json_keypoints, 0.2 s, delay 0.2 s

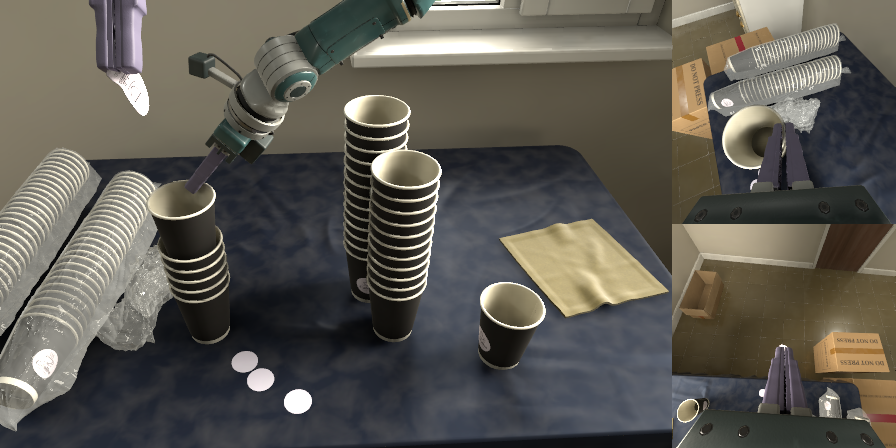R 467 1 1302, 60 -2 -80, -3 -100 1, 0. L 164 -45 1001, -20 -59 -78, -95 32 0, 5. Camera 809 120 1433, -78 3 -63, 5 100 -1
{"right": {"points": [394.6, 3.4, 1397.3, 467.3, 10.8, 1301.6, 466.7, -9.2, 1301.7]}, "left": {"points": [188.2, 26.4, 1094.2, 152.6, -41.0, 1000.7, 176.0, -48.9, 1000.8]}}

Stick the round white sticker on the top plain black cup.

{"right": {"points": [394.7, 3.6, 1397.4, 467.3, 10.9, 1301.6, 466.7, -9.1, 1301.8]}, "left": {"points": [188.8, 26.2, 1153.5, 154.9, -42.1, 1060.3, 173.9, -48.5, 1060.3]}}
